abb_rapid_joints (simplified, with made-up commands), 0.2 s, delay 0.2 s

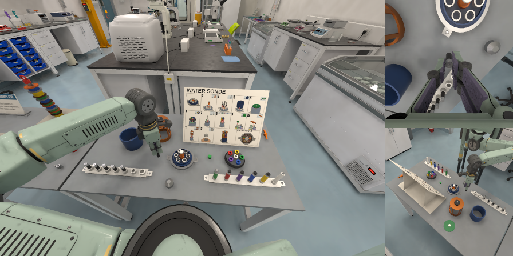R joints -74 106 83 127 73 87 25, 597 54 113, 0 1 -100, -98 -20 0, 12. Torso joints 608. Base. Camera 235 -20 580, 68 -17 -71, -24 -97 0
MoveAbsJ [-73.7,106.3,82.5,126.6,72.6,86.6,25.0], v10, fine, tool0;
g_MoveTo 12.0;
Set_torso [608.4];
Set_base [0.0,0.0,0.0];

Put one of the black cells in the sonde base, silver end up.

MoveAbsJ [-59.1,108.3,84.4,123.8,71.7,84.4,13.7], v300, fine, tool0;
g_MoveTo 0.0;
Set_base [0.0,0.1,0.0];
